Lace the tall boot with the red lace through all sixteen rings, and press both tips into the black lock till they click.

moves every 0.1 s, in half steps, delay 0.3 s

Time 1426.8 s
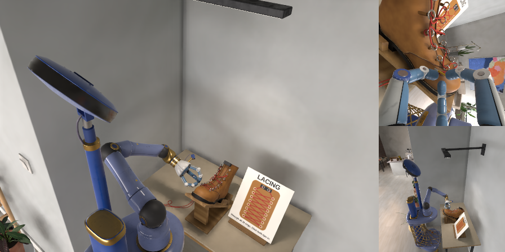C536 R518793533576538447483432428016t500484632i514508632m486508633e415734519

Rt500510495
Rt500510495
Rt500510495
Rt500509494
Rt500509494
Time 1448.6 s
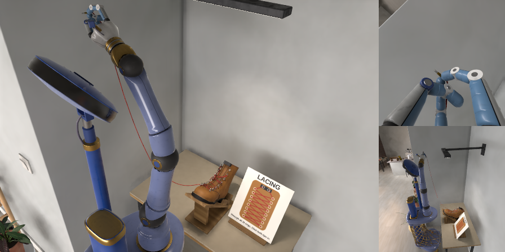C536 R419577509439454564579471554013t500527599i508503633m492502634e482681451

R503506508534528458500
R501508507532528457500
R501508507531526459500
R501508507534526458500
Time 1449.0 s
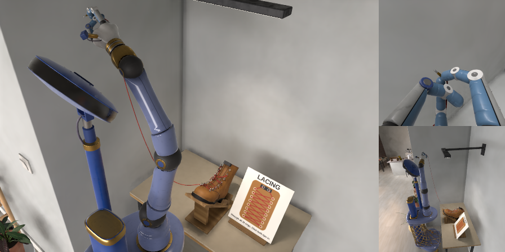C536 R420578511439455566574437525013t500527599i508503633m492502634e484681453

R501506507534528458500
R501506507534528458500
R501508507534528458500
R503508508533526460500
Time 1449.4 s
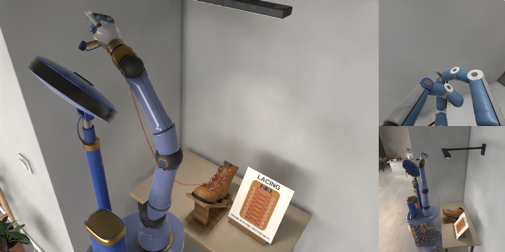C536 R420580513440458567552415494013t500527599i508503633m492502634e485681454

R504506506533526460500
R504508506534528458500e508502510
R501508507534528458500e508502510
R501506507532526457500e507500508
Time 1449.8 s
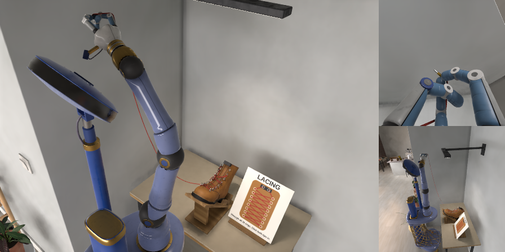C536 R420582514441459569521409463013t500527599i508503633m492502634e487682454

R501506507532526457500
R501508507532526457500
R503508508530524458500
R503504503519514473500
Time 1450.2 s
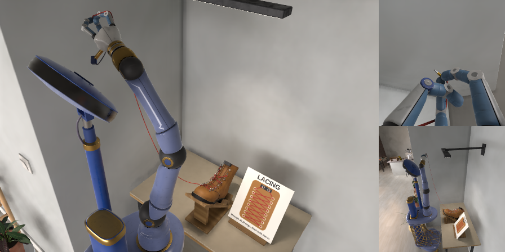C536 R421583516442460571484420442013t500527599i508503633m492502634e488682456

R502500501507504490500
hold
hold
hold
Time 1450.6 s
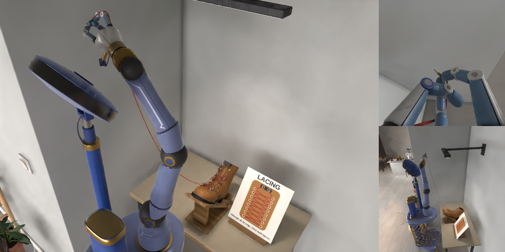C536 R421585517442461572462435434013t500527599i508503633m492502634e489682457

R501502503513510482500
R502506505527520464500
R501508507533524456500
R503508508531524455500
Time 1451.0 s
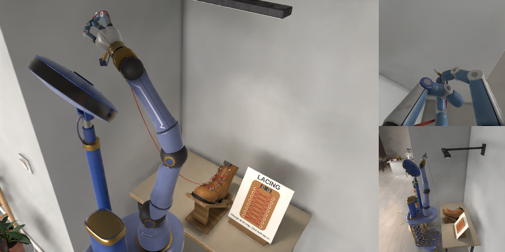C536 R421585517442462572457439433013t500527599i508503633m492502634e489682457

R501506507532524453500e500502515
R501506507531524455500
R503508508531524455500
R501508507533524456500
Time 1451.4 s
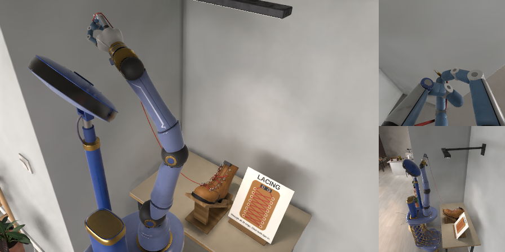C536 R422586519442464573430475433013t500527599i508503633m492502634e490682459

R501508507533524456500
R501506507531524455500
R501506507531522455500
R501508507531522455500e506502511
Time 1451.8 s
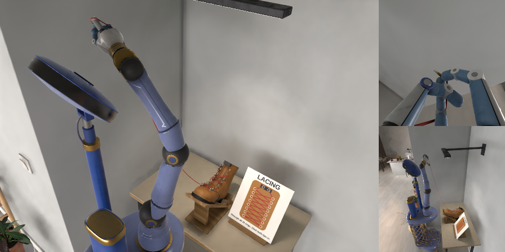C536 R422588521444465575417516446013t500527599i508503633m492502634e491683460

R503508508530522452500
R503506508530520452500
R501506507530520452500
R503508508529520454500
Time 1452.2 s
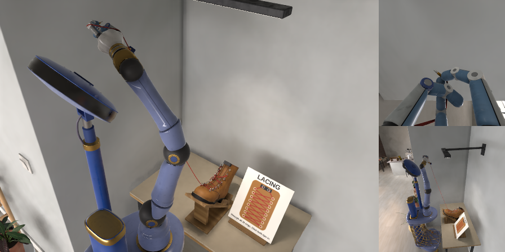C536 R423590522445467577422554468013t500527599i508503633m492502634e491683462

R503508508530520452500
R502506505530520452500
R502506505530520452500e500500511
R501508507530520452500
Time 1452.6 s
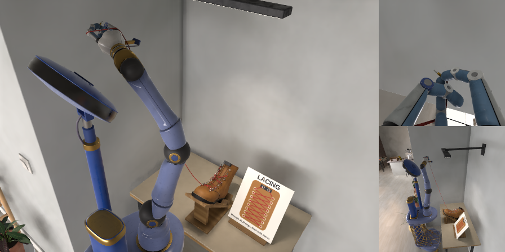C536 R423592524445470578444583493013t500527599i508503633m492502634e492683463

R502508510530520452500
R503508508528520451500
R502506505528520451500
R503508508529520454500
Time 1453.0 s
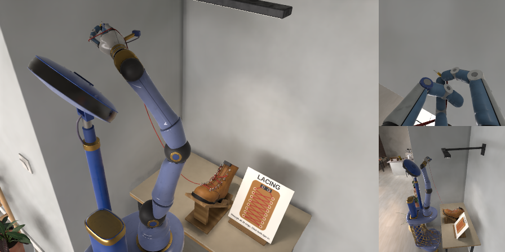C536 R423593526446471579478596519013t500527599i508503633m492502634e492683464

R507518514522520457500e509504509
R513532521512518464500e514508533
R522554534494518473500e518510532
R530572544479518484500e522510514
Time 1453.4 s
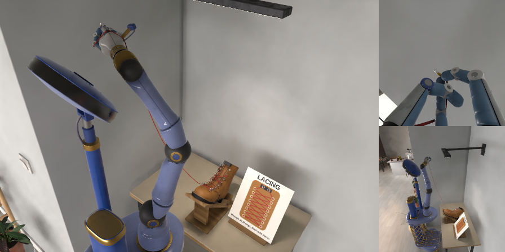C536 R425597528450475583519590539013t500527599i508503633m492502634e493683465

R536582547472518490500e521508503
R535582549470518489500e516506498
R534582551470518489500e510504498
R531578547472516490500e506504501
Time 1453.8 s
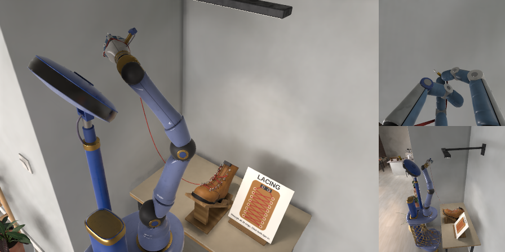C536 R431613538459492591533591523013t500527599i508503633m492502634e498686470

R527562536477514492500e504502502
R519544526484510493500
R509522513491506496500
R503508503
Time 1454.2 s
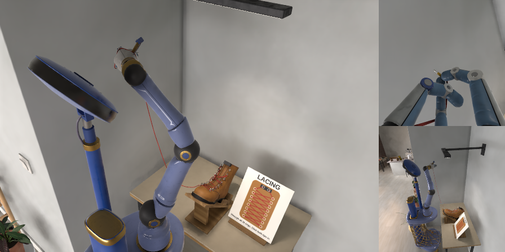C536 R437627546468510594540591504013t500527599i508503633m492502634e501687470

hold
R500500500498500499500
hold
hold
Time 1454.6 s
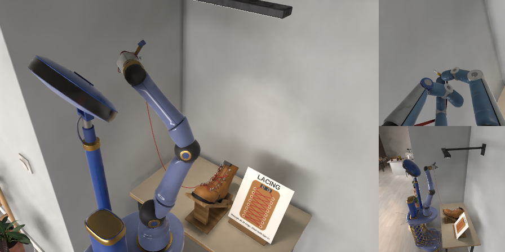C536 R439630548470514595542591500013t500527599i508503633m492502634e501687469

hold
hold
hold
hold
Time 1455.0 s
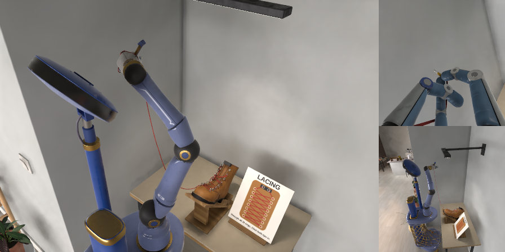C536 R439630548470515594542591499013t500527599i508503633m492502634e500687469

hold
hold
hold
hold
